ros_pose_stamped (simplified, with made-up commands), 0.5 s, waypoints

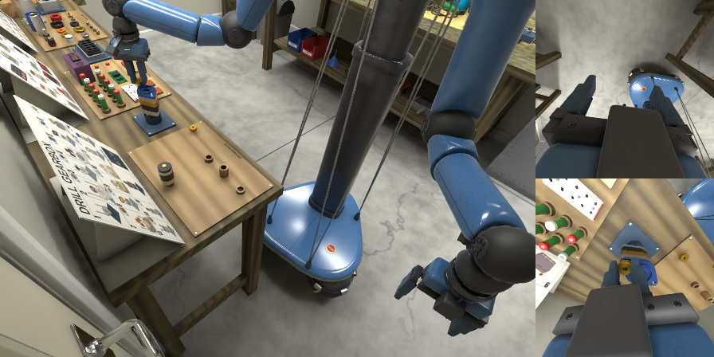R 375 -589 951, 0 0 -100, -63 77 0, 22. L 476 403 924, 0 0 -100, 0 -100 0, 94. Base. Camera 832 242 1484, -56 -36 -75, -61 79 7
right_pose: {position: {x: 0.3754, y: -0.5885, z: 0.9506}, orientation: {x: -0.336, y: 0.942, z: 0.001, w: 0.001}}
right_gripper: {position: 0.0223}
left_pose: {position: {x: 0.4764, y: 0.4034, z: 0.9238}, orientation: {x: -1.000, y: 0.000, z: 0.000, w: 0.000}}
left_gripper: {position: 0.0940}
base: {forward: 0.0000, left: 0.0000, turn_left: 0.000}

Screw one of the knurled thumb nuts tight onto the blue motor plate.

right_pose: {position: {x: 0.3763, y: -0.5879, z: 0.9511}, orientation: {x: -0.286, y: 0.958, z: 0.001, w: 0.000}}
right_gripper: {position: 0.0108}
left_pose: {position: {x: 0.4765, y: 0.4042, z: 0.9246}, orientation: {x: -1.000, y: 0.000, z: 0.000, w: 0.000}}
base: {forward: 0.0000, left: 0.0001, turn_left: 0.000}
